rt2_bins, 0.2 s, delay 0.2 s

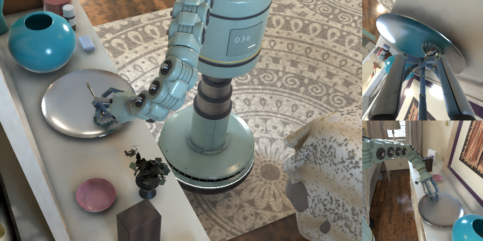R 198 -541 45, -72 -29 -63, 16 -95 25, 0, tips 0 -3 190, -10 3 180, 3 4 190, -6 8 193, -10 -3 193. Camera 1287 -854 1275, -58 32 -75, 42 90 6

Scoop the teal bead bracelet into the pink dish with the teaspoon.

0 124 127 131 128 128 128 255 128 122 131 121 131 126 133 135 132 123 135 132 125 127 129
